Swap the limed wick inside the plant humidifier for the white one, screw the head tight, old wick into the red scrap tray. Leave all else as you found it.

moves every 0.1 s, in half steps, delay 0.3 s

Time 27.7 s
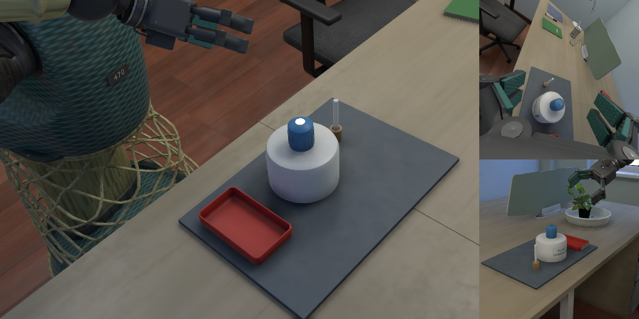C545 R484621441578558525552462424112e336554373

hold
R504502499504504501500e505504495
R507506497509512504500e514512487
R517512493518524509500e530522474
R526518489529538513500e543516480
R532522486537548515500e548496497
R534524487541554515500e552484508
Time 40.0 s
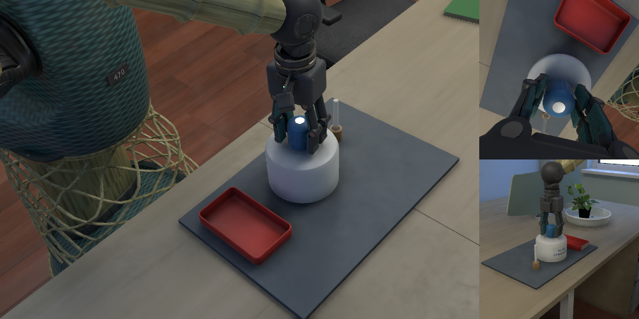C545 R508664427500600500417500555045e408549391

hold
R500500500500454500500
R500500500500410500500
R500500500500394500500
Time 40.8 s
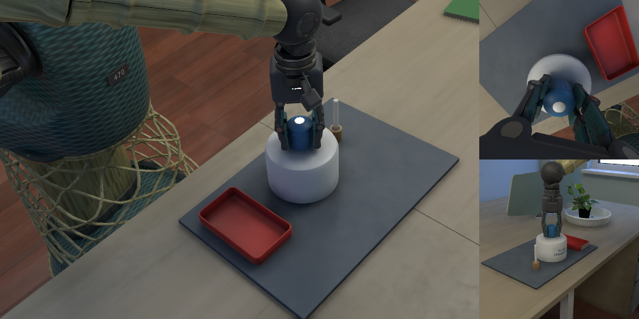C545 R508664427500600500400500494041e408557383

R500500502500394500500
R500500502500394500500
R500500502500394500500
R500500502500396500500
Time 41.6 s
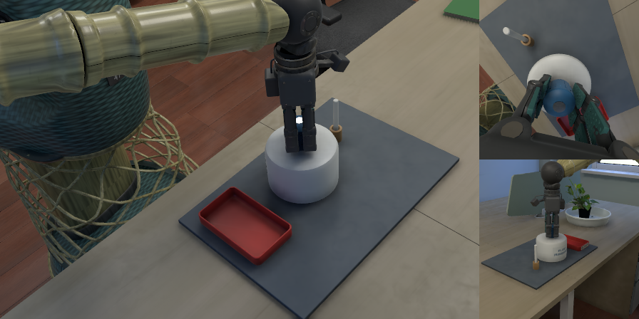C545 R508664427500600500498500400041e408577367

R500500502500396500500e505542481
R500500502500396500500
R500500502500394500500
R500500502500394500500
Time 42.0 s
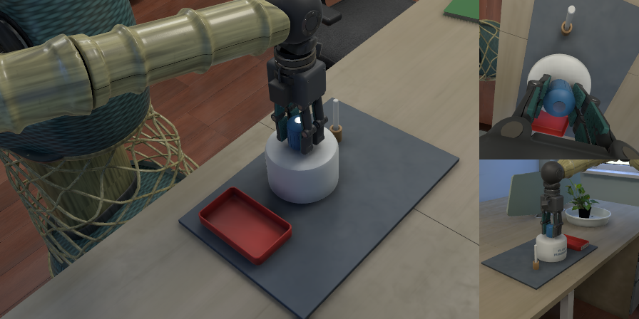C545 R508664427500600500578500437041e408585363

R500500502500396500500
R500500502500394500500
R498502502500394500500
R498502502500396500500e504534489
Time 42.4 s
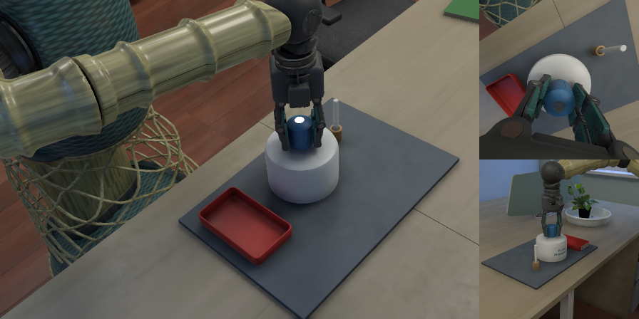C545 R508664427500600500599500512041e409593359

R498502502500398500500
R498502502500400500500
R498502502500400500500
R498502502500416500500
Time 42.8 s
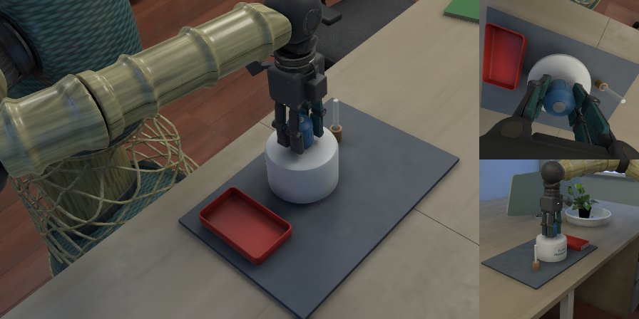C545 R508664427500600500561500579041e410600357

R498502502500438500512
R498502502500464500500
R500502500500486500500
R500500500
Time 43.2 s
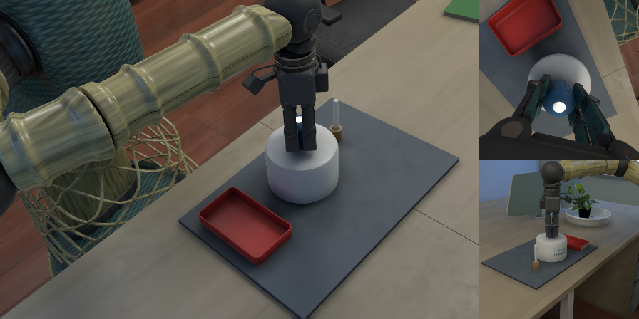C545 R508663427500600500498500600041e411604356

hold
hold
R500500502500544500500e500498500
R500500500500586500500
R500500500500600500500
